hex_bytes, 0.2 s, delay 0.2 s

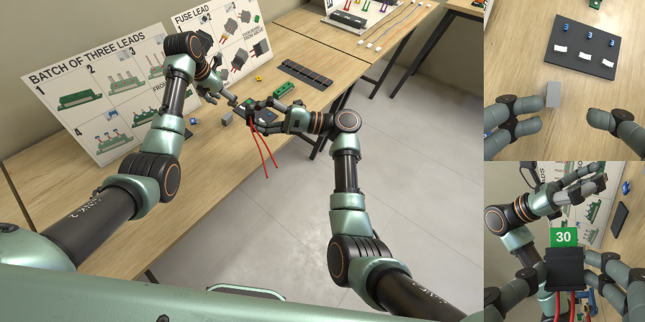R 30 423 444, -98 1 21, 1 100 -1, 33, tips 0 -24 145, 12 27 147, -12 25 146. L -59 500 579, 34 91 23, 82 -17 -54, 40, tips 0 29 129, 12 -27 130, -12 -28 131. Base. Camera 605, 0 82 57, 100 0 0

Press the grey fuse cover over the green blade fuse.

800800800800800800DB480080080080080080080080080080C7E781C8607E0822AE5800800800800800800800800800800800800
